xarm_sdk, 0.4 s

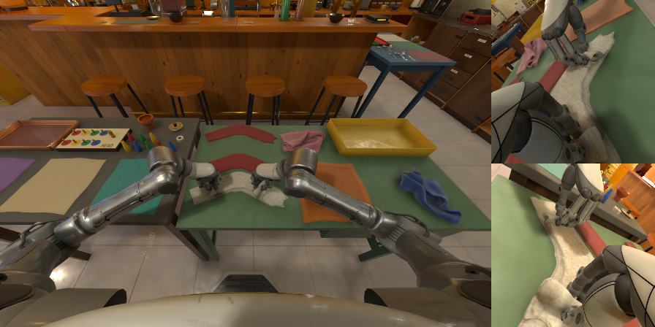R 484 -63 823, 2 2 -100, 47 88 2, 2, tips 18 45 132, 25 63 135, 6 63 135, -11 59 131. L 484 140 823, 1 -2 -100, -44 90 -2, 0, tips 18 -46 133, 25 -61 136, 6 -59 135, -11 -55 132. Base. Head 0 50. Camera 130 2 1398, 64 0 -77, 0 -100 0
right.set_servo_cartesian([483.8, -63.4, 822.5, 178.6, 0.4, 151.9])
right.set_gripper_position(14)
right.move_thumb(17.8, 45.3, 132.2)
right.move_index(24.9, 63.2, 135.2)
right.move_middle(6.3, 63.2, 135.0)
right.move_ring(-11.3, 59.1, 131.5)
left.set_servo_cartesian([484.0, 139.9, 823.5, -178.6, 0.0, -154.1])
left.set_gripper_position(0)
left.move_thumb(17.9, -45.8, 132.7)
left.move_index(24.7, -60.6, 135.5)
left.move_middle(6.4, -59.5, 134.5)
left.move_ring(-11.2, -55.1, 131.5)
base.move(0.0, 0.0, 0.0)
head.move(-0.1, 49.9)

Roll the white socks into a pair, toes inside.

right.set_servo_cartesian([480.8, -69.4, 821.0, 178.6, 0.4, 151.9])
right.set_gripper_position(142)
right.move_thumb(15.2, 32.3, 134.4)
right.move_index(24.9, 67.5, 135.2)
right.move_middle(6.4, 66.8, 135.0)
right.move_ring(-11.3, 67.3, 131.5)
left.set_servo_cartesian([481.6, 145.2, 823.0, -178.6, 0.0, -154.1])
left.set_gripper_position(114)
left.move_thumb(15.5, -33.8, 134.7)
left.move_index(24.9, -66.6, 135.5)
left.move_middle(6.4, -65.7, 135.4)
left.move_ring(-11.2, -66.5, 131.3)
base.move(0.0, -0.2, 0.0)
